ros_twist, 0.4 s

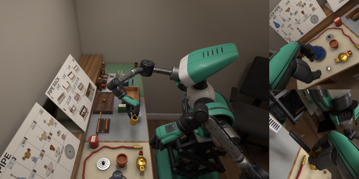R 473 77 135, -5 45 -89, -99 7 9, 3, tips 15 33 124, 17 59 125, 6 45 63, -10 43 56, -22 42 50. L 374 361 262, 0 0 -100, -100 -1 0, 31, tips 15 -24 124, 23 -70 125, 6 -70 125, -10 -41 66, -21 -39 59. Base. Camera 533 805 867, -6 -80 -59, -100 4 5

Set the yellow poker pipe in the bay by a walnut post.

right_twist: {linear: {x: 0.066, y: -0.167, z: -0.012}, angular: {x: -0.22, y: -0.67, z: 0.02}}
right_gripper: {position: 0.000}
right_thumb: {thumb_x: 0.000, thumb_y: 0.000, thumb_z: 0.000}
right_index: {index_x: 0.000, index_y: 0.000, index_z: 0.000}
right_middle: {middle_x: 0.000, middle_y: 0.000, middle_z: 0.000}
right_ring: {ring_x: 0.000, ring_y: 0.000, ring_z: 0.000}
right_little: {little_x: 0.000, little_y: 0.000, little_z: 0.000}
left_twist: {linear: {x: 0.000, y: 0.000, z: 0.000}, angular: {x: 0.00, y: 0.00, z: 0.00}}
left_gripper: {position: 0.031}
left_thumb: {thumb_x: 0.000, thumb_y: 0.000, thumb_z: 0.000}
left_index: {index_x: 0.000, index_y: 0.000, index_z: 0.000}
left_middle: {middle_x: 0.000, middle_y: 0.000, middle_z: 0.000}
left_ring: {ring_x: 0.000, ring_y: 0.000, ring_z: 0.000}
left_little: {little_x: 0.000, little_y: 0.000, little_z: 0.000}
cmd_vel: {linear: {x: 0.000, y: 0.000}, angular: {z: 0.000}}
